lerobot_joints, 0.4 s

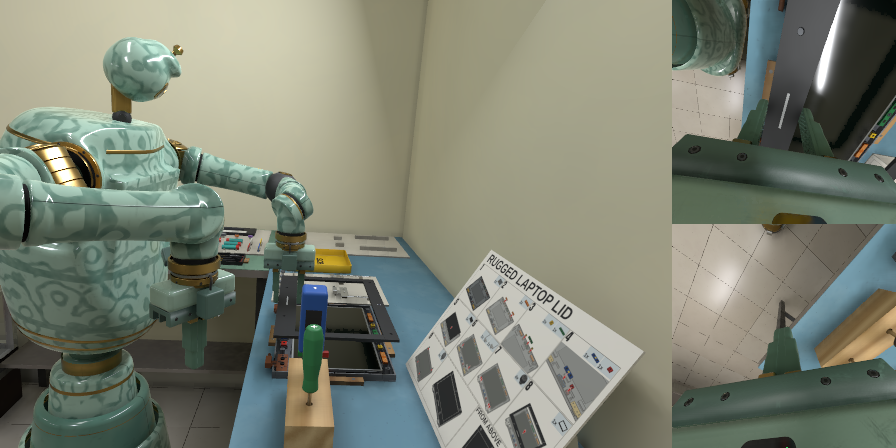R joints 128 81 -124 129 -121 100 -131, 368 -359 146, 0 0 -100, 55 84 0, 0. L joints 88 16 -87 98 -137 112 142, 450 19 99, 0 0 -100, 99 11 0, 41. Torso joints 287. Base. Camera 574 -948 488, -3 98 -21, 100 4 7
{"right_j1.pos": 128.5, "right_j2.pos": 81.5, "right_j3.pos": -123.6, "right_j4.pos": 129.1, "right_j5.pos": -120.9, "right_j6.pos": 100.4, "right_j7.pos": -131.4, "right_grip.pos": 0, "left_j1.pos": 87.8, "left_j2.pos": 16.1, "left_j3.pos": -86.9, "left_j4.pos": 98.5, "left_j5.pos": -137.4, "left_j6.pos": 111.7, "left_j7.pos": 142.1, "left_grip.pos": 37, "t1.pos": 287.2, "forward.pos": 0.0, "left.pos": 0.0, "turn_left.pos": 0.0}

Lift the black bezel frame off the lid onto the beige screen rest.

{"right_j1.pos": 128.5, "right_j2.pos": 81.4, "right_j3.pos": -123.6, "right_j4.pos": 129.1, "right_j5.pos": -120.9, "right_j6.pos": 100.4, "right_j7.pos": -131.4, "right_grip.pos": 0, "left_j1.pos": 91.7, "left_j2.pos": 16.1, "left_j3.pos": -85.3, "left_j4.pos": 99.2, "left_j5.pos": -135.1, "left_j6.pos": 114.9, "left_j7.pos": 141.0, "left_grip.pos": 28, "t1.pos": 287.2, "forward.pos": 0.2, "left.pos": 0.1, "turn_left.pos": 0.0}
